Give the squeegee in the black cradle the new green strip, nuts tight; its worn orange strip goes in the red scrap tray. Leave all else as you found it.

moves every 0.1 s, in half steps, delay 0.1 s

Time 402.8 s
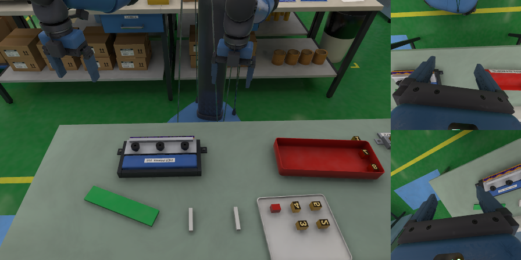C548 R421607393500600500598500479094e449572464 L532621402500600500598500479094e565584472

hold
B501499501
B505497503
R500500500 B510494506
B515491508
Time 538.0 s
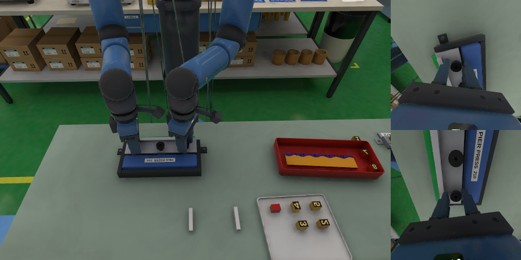C548 R458649362501600500530500405033e438600439 L496649362500600500470500405033e533599432

R500500500500388500500 L500500500500386500500
R500498500500386500500 L500500500500388500500
R498498501500386500500 L500500500500388500500
R498500501500386500500 L500498500500386500500
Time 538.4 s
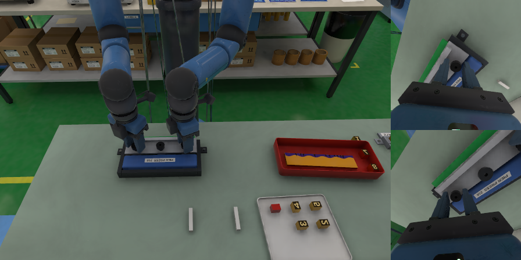C548 R458649362501600500592500460033e438600438 L496649362500600500552500415033e533599432

R500500500500386500500 L500498500500386500500
R500500500500388500500 L500500500500388500500
R500500500500388500500 L500500500501388502500
R500500500500386500500 L500500500500386500500
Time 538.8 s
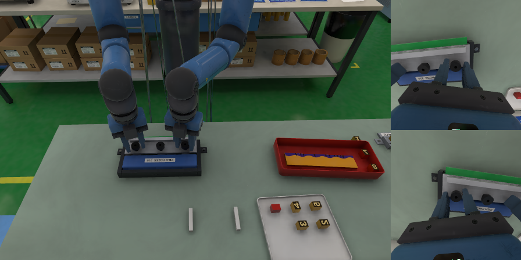C548 R458649362500600501590499543033e438600438 L496649362500600500599500483033e533598432

R500498500498386501500 L500500500500386500500
R500498500498388501500 L498500501498388501500
R501500502500388500500 L499498503500388500500
R501500502500386500500 L501498502500386500500
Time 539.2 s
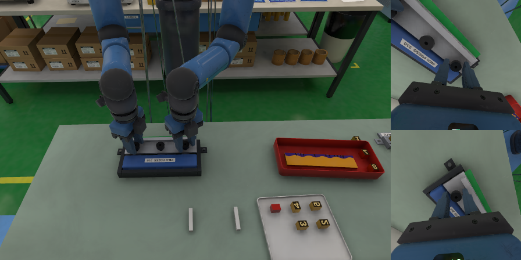C548 R458649362500600500516500599033e438600439 L496649362500600500570500571033e533599433

R500500500500386500500 L500500500500386500500
R500500500500386500500 L500500500500386500500
R500498500500394500467 L500500500500394500467
R500498500500434500500 L500500500500434500500
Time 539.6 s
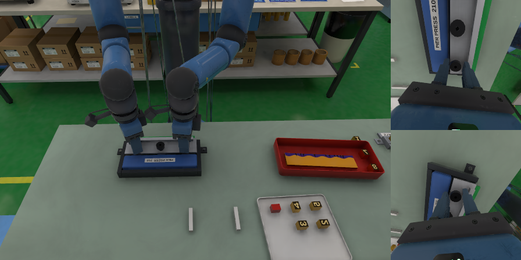C548 R458649362500600500437500578033e438600439 L496649362500600500494500600033e533599433

hold
hold
R500500500500500500500
L500498500500500500500
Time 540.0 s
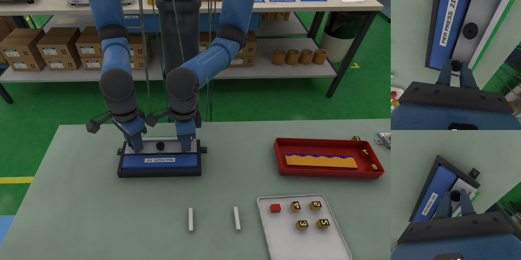C548 R458649362500600500430500571024e438600439 L496649362500600500484500599023e533599433

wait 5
L500496500
hold
hold
R498500501500548500500 L500496500500548500500
R498500501500598500500 L500496500500598500500
R500500500500614500500 L500496500500614500500
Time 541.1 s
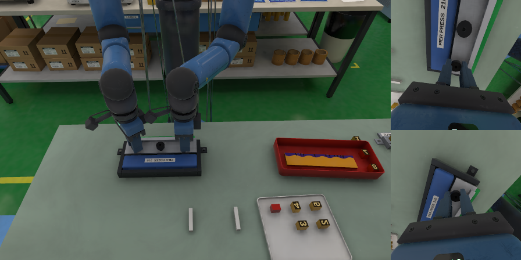C548 R458649362500600500450500586023e438600439 L496649362500600500509500600023e533599433

R500500500500616500500 L500496500500616500500
R500500500500616500500 L500496500500616500500
R500500500500616500500 L500496500500616500500
R500500500500616500500 L501496502500616500500
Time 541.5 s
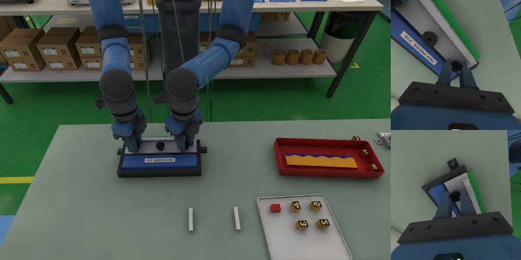C548 R458649362500600500544500590023e438600439 L496649362500600500588500548023e533599432

R500500500500616500500 L501496502500616500500
R500500500500616500500 L501496502500616500500
R500500500500616500500 L501496502500616500500
R500500500500616500500 L501496502500616500500
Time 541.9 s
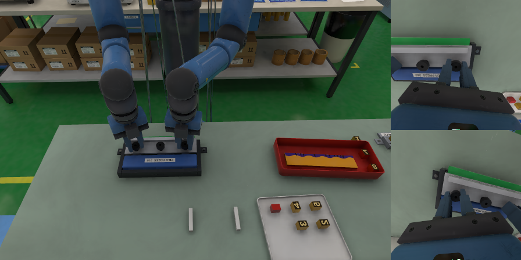C548 R458649362500600500594500534023e438600439 L496649362500600500596500473023e533599432

R500500500500618500500 L501496502500616500500
R500500500500618500500 L501496502500616500500
R498500501500616500500 L501496502500616500500
R498500501500616500500 L501496502500616500500
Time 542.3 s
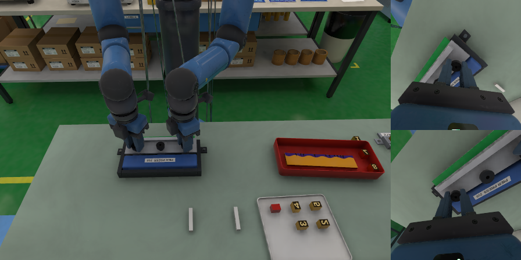C548 R458649362500600500580500440023e438600439 L496649362500600500531500405023e533598432

R498500501500616500500 L501496502500616500500
R500500500500616500500 L503496501500616500500
R500500500500616500500 L503496501500616500500
R498500501500616500500 L503496501500616500500
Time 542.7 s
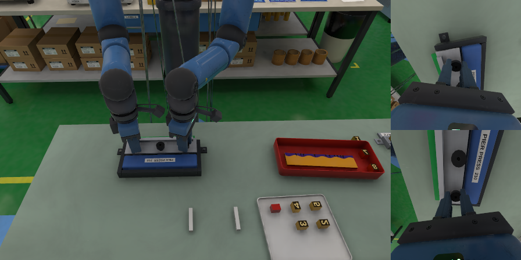C548 R458649362500600500515500401023e438600439 L496649362500600500456500410023e533598432

R498500501500616500500 L503496501500616500500
R498500501500616500500 L502496499500616500500
R498500501500610500500 L501496502500610500500
R500500500500570500500 L502498503500570500500
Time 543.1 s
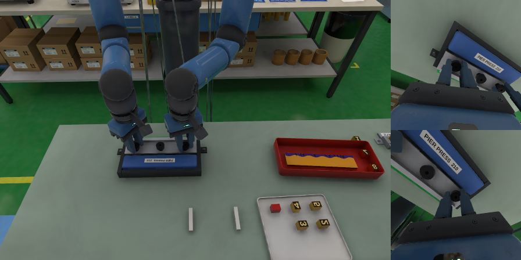C548 R458649362500600500436500424023e438600439 L496649362500600500403500475023e533598432

R500500500498528501500 L501498502500528500500
hold
hold
R500500500500504500517 L501498502500504500517
hold
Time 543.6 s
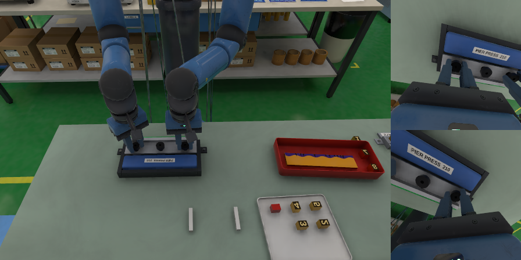C548 R458649362500600500422500438023e438600439 L496649362500600500400500494023e533598432

hold
hold
hold
hold
R500498500 L500498500
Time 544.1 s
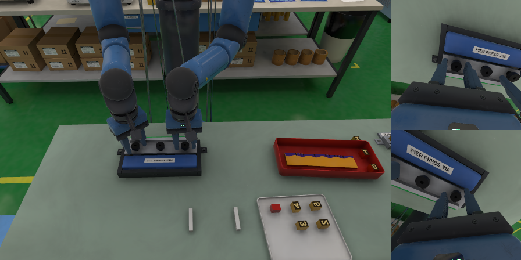C548 R458649362500600500421500439040e438600439 L496649362500600500400500495040e533599432

R500486500 L500486500
R497474502 L504472502
R482462510 L517460508
R465456516500500500540 L536456517500498500540
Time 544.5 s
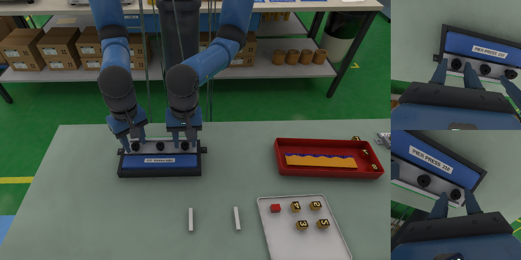C548 R457645362500600499421500439040e437600439 L496645362500600500400500496040e534599433

R439464524500500500540 L560464527500498500540
R419478534501500502540 L578478536501500497540
R415486536501500502540 L582488539501500497540
R423490533500500500540 L577492535500498500540
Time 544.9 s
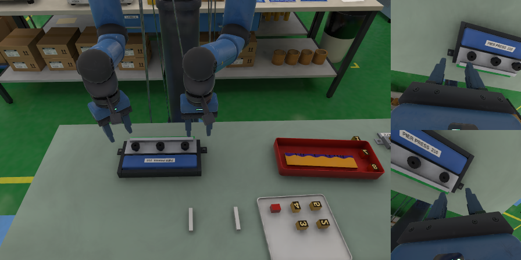C548 R443638368500600500421500439060e435600446 L510638369500600500400500495061e539600442

R438494526500500500527 L561494526
R455496519 L545496520
R469498511 L531498513
R480500506 L517498508
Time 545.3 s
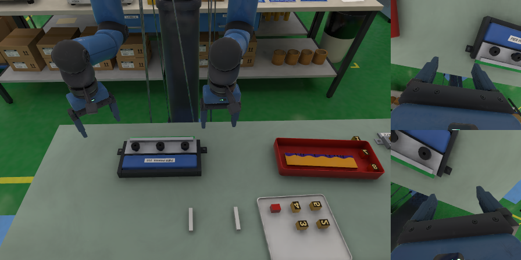C548 R432637373501600499421500439094e434601450 L522637374500600499400500494083e542601448

L508498504
R498498501
hold
hold
